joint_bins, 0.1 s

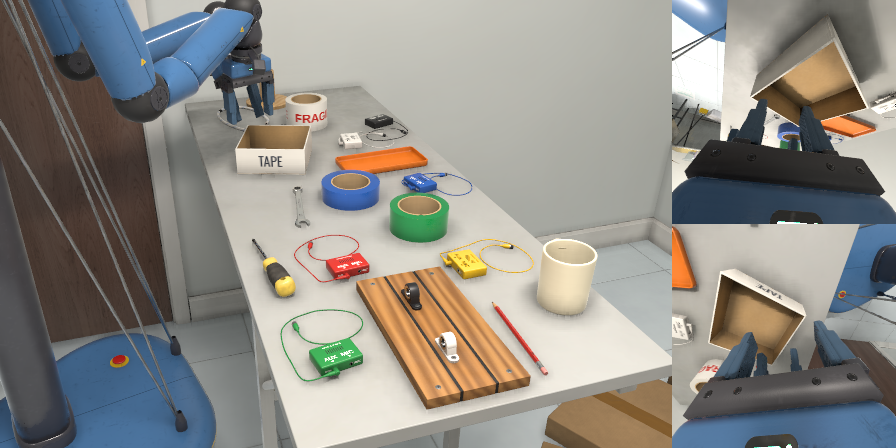R joints -30 12 101 3 -110 -64, 442 6 140, 2 6 -100, -100 -8 -3, 80. L joints -7 3 103 28 -99 -72, 458 63 118, 5 -46 -88, 100 9 1, 46. Torso joints 734. Base. Camera -87 -1323 625, 43 77 -48, 87 -49 -1

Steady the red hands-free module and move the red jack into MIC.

128 128 127 128 128 128 217 128 128 127 128 128 128 126 128 123 126 128
